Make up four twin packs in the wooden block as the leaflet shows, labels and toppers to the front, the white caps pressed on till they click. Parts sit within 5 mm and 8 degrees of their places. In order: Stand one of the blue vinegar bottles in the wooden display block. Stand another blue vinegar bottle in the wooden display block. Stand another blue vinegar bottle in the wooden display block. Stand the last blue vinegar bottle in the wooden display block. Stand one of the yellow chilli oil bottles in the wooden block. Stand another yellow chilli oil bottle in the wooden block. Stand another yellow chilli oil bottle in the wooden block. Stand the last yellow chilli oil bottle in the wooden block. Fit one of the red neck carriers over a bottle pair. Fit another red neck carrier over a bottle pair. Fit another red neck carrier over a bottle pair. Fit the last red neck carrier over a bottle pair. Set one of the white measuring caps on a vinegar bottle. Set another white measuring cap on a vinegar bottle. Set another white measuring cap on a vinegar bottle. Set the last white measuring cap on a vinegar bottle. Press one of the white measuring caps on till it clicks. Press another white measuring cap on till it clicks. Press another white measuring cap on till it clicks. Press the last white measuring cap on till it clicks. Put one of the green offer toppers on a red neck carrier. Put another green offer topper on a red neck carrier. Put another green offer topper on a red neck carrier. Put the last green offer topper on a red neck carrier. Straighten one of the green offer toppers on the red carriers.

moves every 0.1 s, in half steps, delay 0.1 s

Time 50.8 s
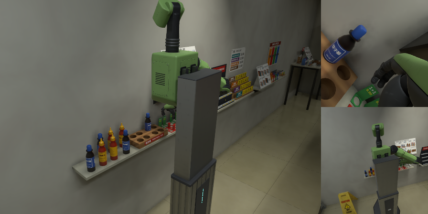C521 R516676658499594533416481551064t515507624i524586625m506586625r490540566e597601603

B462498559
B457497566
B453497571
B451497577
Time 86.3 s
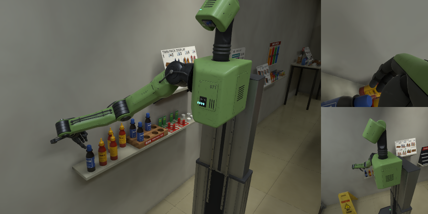C521 R397666536539588526475483595043t515518625i524575625m507576626r490540566e455609517

R515512518503516502500
R509508508502508501500
hold
hold
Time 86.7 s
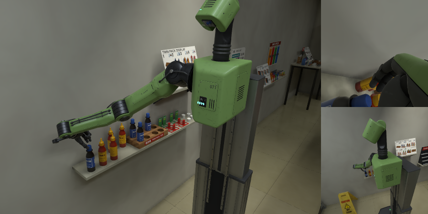C521 R400668539541588524485481597043t515518625i524575625m507576626r490540566e454608516

hold
R503516499t500506500i500495500m500494500
R504530500497498501500
R504532500497498501500t500506500i500495500m500494500
R502524501t500505500i500495500m500494500
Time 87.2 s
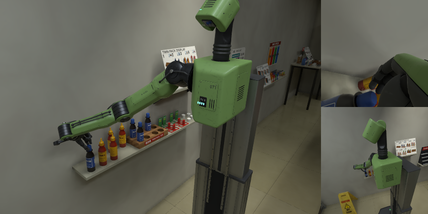C521 R401672539541588523485482597033t515523625i524571625m507571626r490540566e455609515

R500514500499500502500t500505500i500495500m500494500e503500495
R500504500t500505500i500495500m500494500
Rt500505500i500495500m500494500
Rt500501499i500495500m500499499
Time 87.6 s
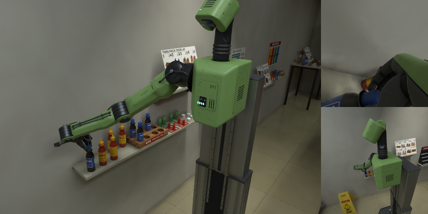C521 R401674539540589522485483597023t515527625i524565625m507565626r490540566e455609514

Rt500502499i500499500m500498499
Rt501509498i499498499m500495498r500500499
Rt501515496i499496498m499493497r500500497
R501498498t501513497m499494498
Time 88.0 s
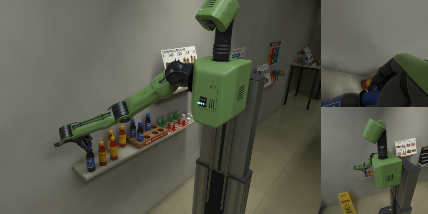C521 R401674539540589522485482597021t515528624i524564625m507564626r490540566e455610514

R498488492i499495499m499493498r500500497
R492476482500496500500i499494499r500500497
R487468463497486501500t500513497
R486468448497476501500r500500497
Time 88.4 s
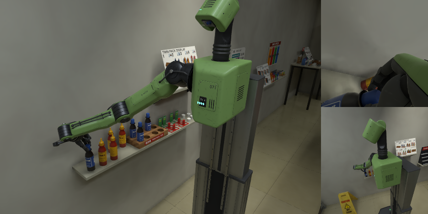C521 R399671537539589523482483597020t516529624i523564626m506563626r490541562e455609514

R490468446496470502500r500500497
R492468449498466503500t500515496i499493498m500493497
R496468454498464503500t501516495m500492496r500501497
R497468457498462503500i499492497
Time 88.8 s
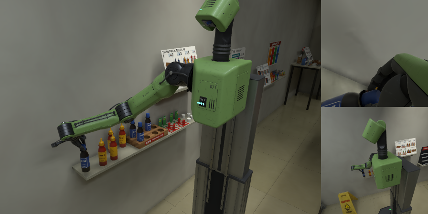C521 R397665526531590529461484591020t515529625i524564626m506563626r490541559e458612518

R499468461499462502500
R501468462499464502500t500516495r500501499
R504466461501464503500
R506462462501464503500
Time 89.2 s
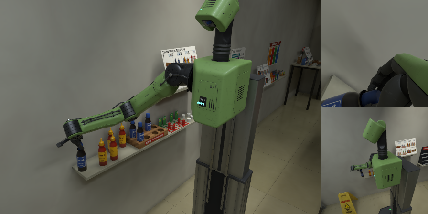C521 R397659518521591536439483577019t515529625i524564625m506563625r490542556e462613525

R508460461501464503500
R510458462503464502500
R513454461503464502500
R514450460504464505500
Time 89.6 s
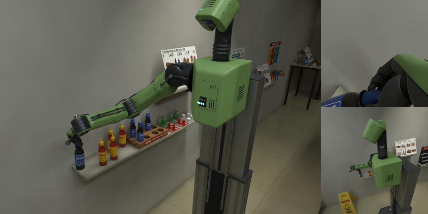C521 R398650511508590542421481558019t515529625i524563625m506563625r490542556e464611531

R516448461504464505500
R517446462507464504500
R518442460507464504500
R520442461506464506500
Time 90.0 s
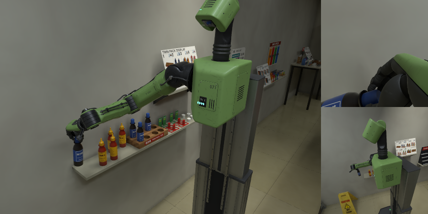C521 R401639503494589546409476534019t515529624i524563625m506563625r490542556e464607536

R519442463508466507500
R519442467508470507500
R516450472506474506500t502516495m500494498r500501499
R513464477504480505500
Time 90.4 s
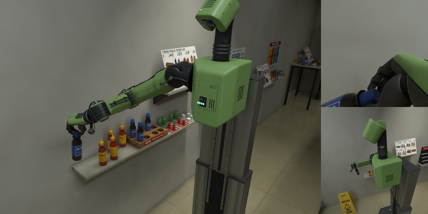C521 R404627495478586547405470510018t513530624i524564625m506561625r490542556e462601540

R507478488
R503492495502496501500
hold
hold
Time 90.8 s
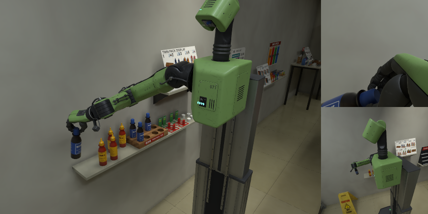C521 R405624493474584547405469503018t513530624i524565625m506562625r490543555e461599541

Rt504515496i498490497
B497500494
B491500483
B484500470
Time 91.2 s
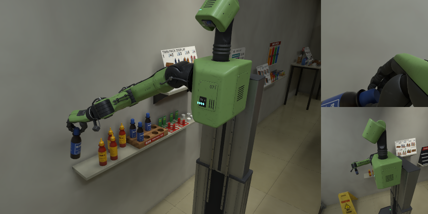C521 R405624495474584547405469504018t515530624i524565625m506561625r490543555e462599542

R505496507 B479501458
R507496508 B473501448
B468502440
R504496502 B464502433
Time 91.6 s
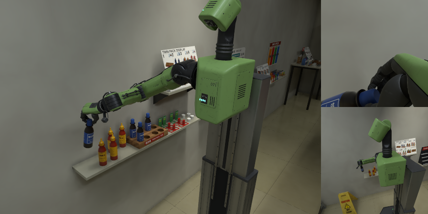C521 R415624523481584550406469516018t515530624i524565625m506561625r490543555e475599559

R504496501499502502500 B462503426
B460503423
B458503420
B458503421
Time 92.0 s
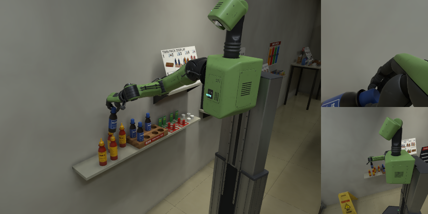C521 R439624566492584553413468537018t515530624i524565625m506561625r490543555e505599587

B460503422
B463503426
Rt501515495m500496498 B465503433
B469502441
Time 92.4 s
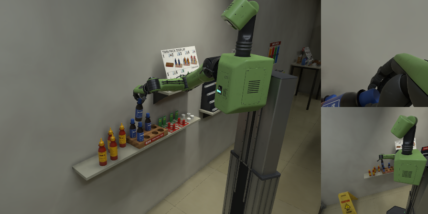C521 R474624604504584553423468556018t515530624i524565625m506561625r490543555e542599610

B474502452
B480501461
B485501472
R495498497 B492501484
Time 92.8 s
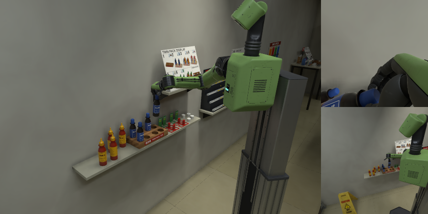C521 R499624622511584552432468566018t515530624i524565625m506561625r490543555e570599620

R495498495 B501501491
B515500486
R493500497 B532500473
R492502500502500498500 B545499460
